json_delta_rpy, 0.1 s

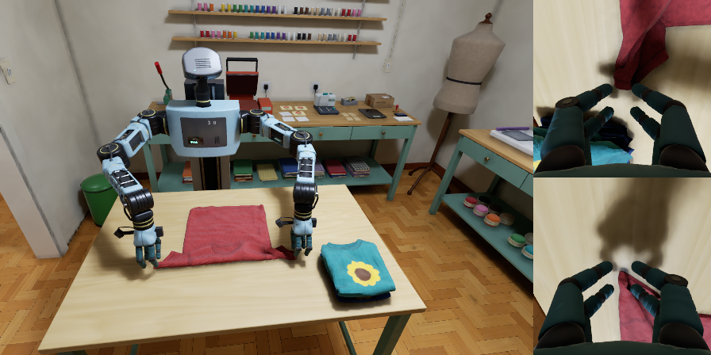R 632 -161 41, 15 2 -99, -99 -2 -15, 23, tips 19 -20 131, 19 20 131, -19 20 131, -19 -20 131. L 628 346 41, 15 0 -99, -99 0 -15, 24, tips 19 20 131, 19 -21 131, -19 -20 131, -19 20 131. Base. Camera 1333 112 788, -84 12 -53, 12 99 4

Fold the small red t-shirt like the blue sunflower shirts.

{"right": {"position": {"x": -0.5, "y": 0.1, "z": 9.2}, "rotation": {"roll": -0.3, "pitch": 0.4, "yaw": 0.5}}, "left": {"position": {"x": -0.9, "y": 0.0, "z": 9.6}, "rotation": {"roll": 0.1, "pitch": 0.5, "yaw": -0.6}}}
